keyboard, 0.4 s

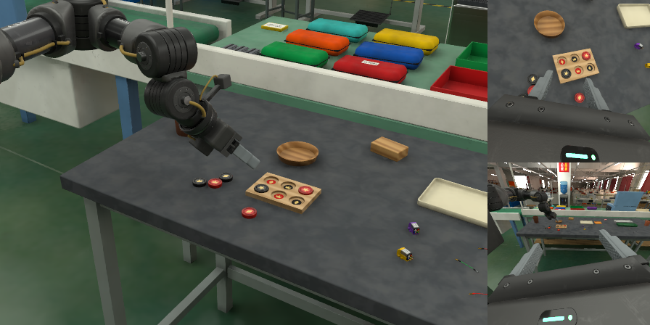R -280 318 247, 53 7 85, 83 -24 -50, 110. L -3 536 972, 59 73 35, 52 -1 -86, 60. Camera 641, 0 50 87, 100 0 0

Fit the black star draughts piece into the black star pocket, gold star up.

L> a19 r18 s11
